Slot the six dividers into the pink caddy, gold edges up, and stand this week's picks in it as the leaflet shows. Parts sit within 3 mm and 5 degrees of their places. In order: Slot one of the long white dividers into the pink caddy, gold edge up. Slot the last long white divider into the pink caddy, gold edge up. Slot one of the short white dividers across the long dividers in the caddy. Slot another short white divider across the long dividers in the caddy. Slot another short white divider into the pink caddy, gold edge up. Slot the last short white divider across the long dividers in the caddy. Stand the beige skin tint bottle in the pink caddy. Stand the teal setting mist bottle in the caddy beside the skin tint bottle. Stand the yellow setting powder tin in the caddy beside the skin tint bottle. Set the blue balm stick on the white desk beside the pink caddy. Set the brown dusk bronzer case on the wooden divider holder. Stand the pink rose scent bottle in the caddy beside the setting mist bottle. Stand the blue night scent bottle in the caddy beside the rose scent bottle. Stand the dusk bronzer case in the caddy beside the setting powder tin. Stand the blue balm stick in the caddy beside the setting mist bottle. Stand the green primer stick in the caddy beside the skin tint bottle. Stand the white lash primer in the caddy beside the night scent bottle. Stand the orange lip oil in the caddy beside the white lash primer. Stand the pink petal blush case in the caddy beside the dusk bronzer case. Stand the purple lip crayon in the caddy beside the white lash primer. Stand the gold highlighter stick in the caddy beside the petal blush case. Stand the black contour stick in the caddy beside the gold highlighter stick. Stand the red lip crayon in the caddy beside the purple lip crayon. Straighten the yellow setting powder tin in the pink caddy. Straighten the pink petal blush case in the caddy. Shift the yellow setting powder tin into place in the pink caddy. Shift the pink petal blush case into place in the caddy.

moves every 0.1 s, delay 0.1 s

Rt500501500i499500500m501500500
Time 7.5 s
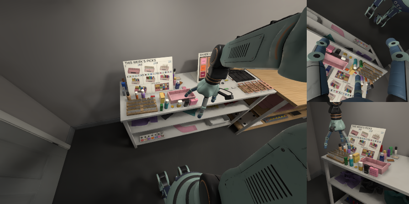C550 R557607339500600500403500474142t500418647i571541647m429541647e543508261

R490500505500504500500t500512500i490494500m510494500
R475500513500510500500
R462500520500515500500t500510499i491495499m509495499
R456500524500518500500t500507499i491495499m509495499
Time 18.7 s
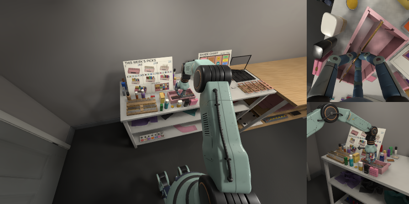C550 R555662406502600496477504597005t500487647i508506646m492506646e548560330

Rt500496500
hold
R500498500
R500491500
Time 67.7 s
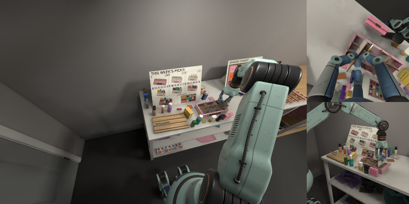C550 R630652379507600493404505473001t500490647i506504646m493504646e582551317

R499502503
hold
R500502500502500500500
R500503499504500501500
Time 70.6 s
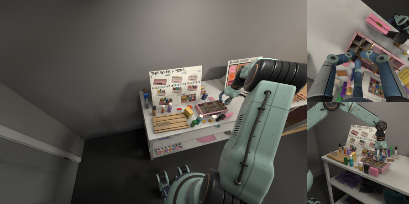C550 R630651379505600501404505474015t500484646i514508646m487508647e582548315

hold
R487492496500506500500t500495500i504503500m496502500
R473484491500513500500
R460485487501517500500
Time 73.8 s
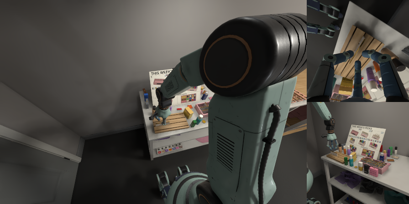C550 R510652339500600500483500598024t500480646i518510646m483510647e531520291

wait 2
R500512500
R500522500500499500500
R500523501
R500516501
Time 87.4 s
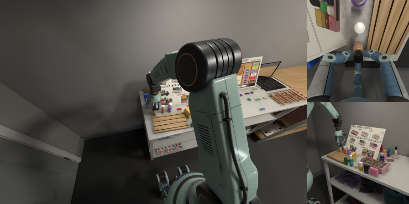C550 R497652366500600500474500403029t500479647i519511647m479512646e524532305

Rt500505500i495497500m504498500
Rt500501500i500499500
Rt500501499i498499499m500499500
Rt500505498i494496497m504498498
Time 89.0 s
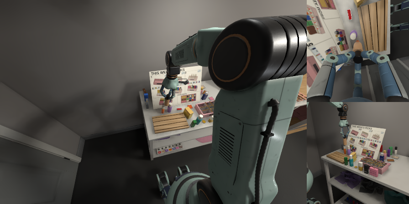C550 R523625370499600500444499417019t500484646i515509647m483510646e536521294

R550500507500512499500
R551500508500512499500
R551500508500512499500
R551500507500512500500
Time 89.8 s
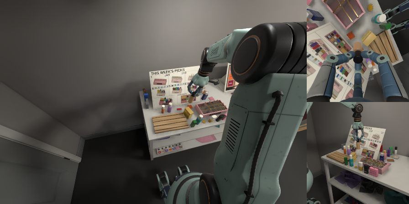C550 R568625376499600500418499443019t500484646i515509647m483510646e550523299

R551500507500512499500
R551500507500512499500
R551500507501511499500
R547507507501511500500
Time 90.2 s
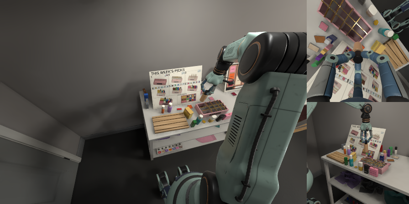C550 R590625380500600500409500459019t500484646i515509647m483510646e560528304

R542517506500511500500
R531523505500510499500
R516523503500507499500
R505517501500505499500
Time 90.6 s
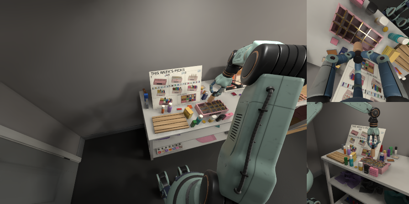C550 R605631382499600500404499472019t500484646i515509647m483510646e569536310

R501509500
hold
hold
hold
R499500500
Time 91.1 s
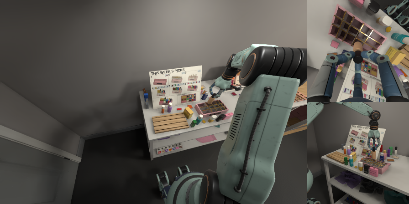C550 R607636382500600500403500476019t500484646i515509647m483510646e570538311

hold
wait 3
R501501500
R501504500499500500500
R501512500
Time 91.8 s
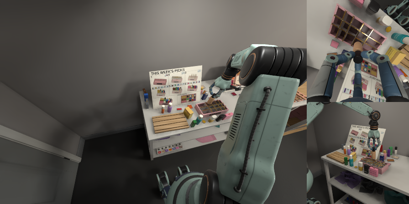C550 R607636382500600500403500476019t500484646i515509647m483510646e570538311

R500520500
R500524500
R500524501
R500519501
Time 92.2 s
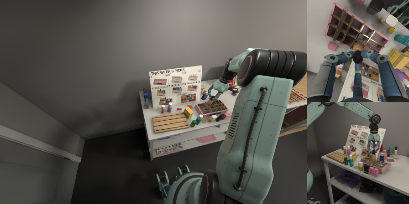C550 R607644382500600498403500476019t500484646i515509647m483510646e571541314

R500513500
hold
hold
hold
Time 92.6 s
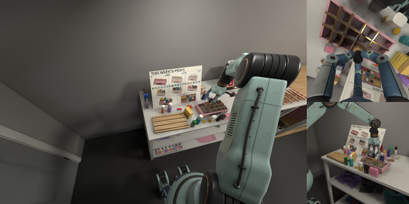C550 R607650382500600499403500476019t500484646i515509647m483510646e572543316

R500500500
Rt500506498i492494496m507495497
Rt500502499i497498499m503498499
Rt500499500i501501500m499501500
Rt500497500i503502500m497502500
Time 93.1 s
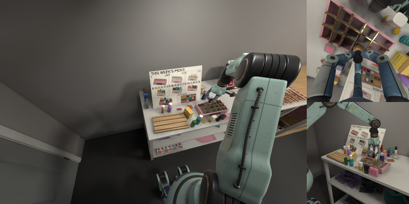C550 R607650382500600499403500476020t500483647i515509647m483510646e572543316

Rt500495500i504503500m496503500
Rt500491499i507504499m493504500
Rt500493500i506503500m496502501
Rt500496500m499500501
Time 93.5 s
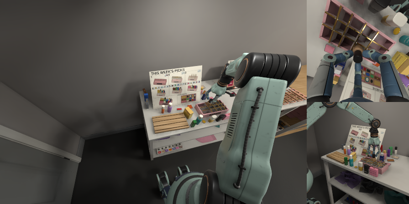C550 R607650382500600499403500476031t500477647i519512647m478513646e572543316

R500498499
R499485498
R495473494
R485474483
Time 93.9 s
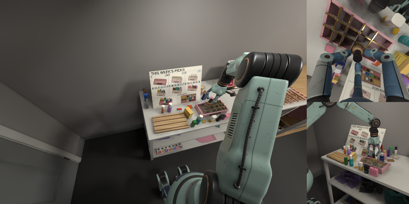C550 R607647382500600499403500476037t500473647i523513647m477513647e571542315

R474482471
R469491465500499500500
R467497463
R468500463500499501500
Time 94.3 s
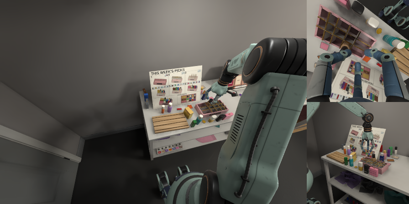C550 R598639371501600499403500476037t500473647i523513647m477513647e564530305

R468501462
R468502464
R471504467500499500500
R479507476
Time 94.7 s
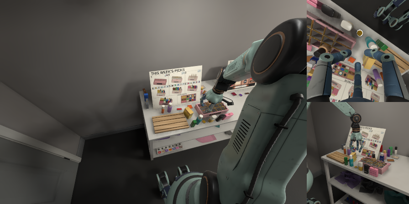C550 R584639355500600500403500475037t500473647i523513647m477513647e556520293

R488509486
R494507494
R497504497
hold
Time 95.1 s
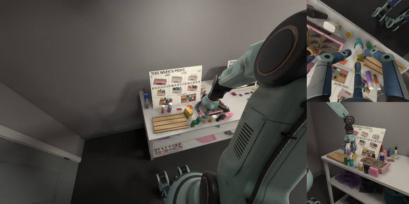C550 R577642347500600500403500474037t500473647i523513647m477513647e553518289

hold
hold
hold
hold
R501511499
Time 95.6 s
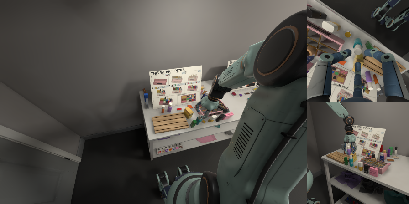C550 R577643347500600500403500474037t500473647i523513647m477513647e553518290

R501521499
R501521500
R501515500
R500508499
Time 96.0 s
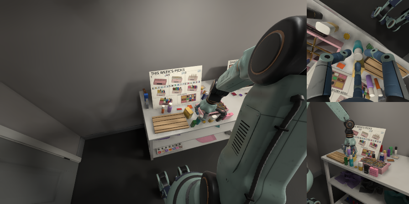C550 R577650347500600500403500474037t500473647i523513647m477513647e555520294

R500503500
hold
hold
Rt500505500i495497500m505497500
hold
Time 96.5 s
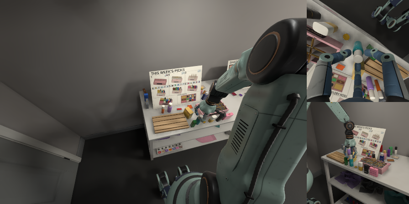C550 R577652347500600500403500474037t500473647i523513647m477513647e555521295

Rt500505500i495497500m505497500
Rt500505500i495497500m505497500
Rt500505500i495497500m505497500
Rt500505500i495497499m506497499
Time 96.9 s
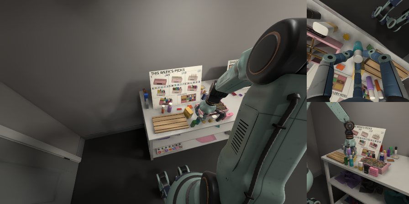C550 R577652347500600500403500474024t500480647i518510647m483510647e555521295

Rt500501500i497498499m503499499
R500500500t500504497i493496496m507496496
Rt500507496i489494494m511494494
Rt500509495i487493493m512493493
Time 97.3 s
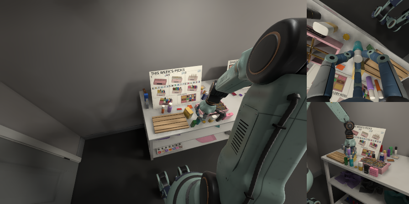C550 R577651347500600500403500474021t500481647i516509647m485509647e555521295

R500497500t500509496i488494494
R501482501
R502465502m511494494
R506454505t500508497
